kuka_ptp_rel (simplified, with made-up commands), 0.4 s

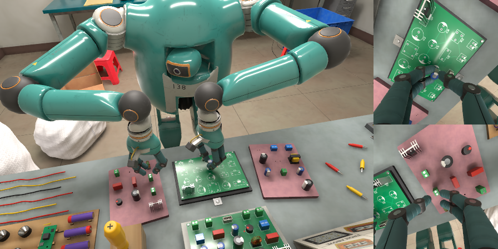R joints 71 61 -59 121 -101 92 3, 395 -183 64, -1 -2 -100, -34 -94 2, 16, tips 0 -17 145, 12 16 146, -12 16 146. L joints 101 35 -88 106 -96 77 -58, 395 2 52, 4 3 -100, -87 -49 -4, 4, tips 0 12 145, 12 -9 146, -12 -9 146. Torso joints 457. Base. Camera 808 -127 594, -73 11 -67, 19 98 -4

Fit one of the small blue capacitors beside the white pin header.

R: PTP_REL {A1 -2.04, A2 -0.95, A3 -1.47, A4 -1.09, A5 -2.97, A6 -1.77, A7 -0.03}
R: GRIP(17.0)
L: PTP_REL {A1 -0.30, A2 -0.39, A3 -0.37, A4 -0.32, A5 -0.46, A6 -0.12, A7 -0.15}
L: GRIP(0.0)
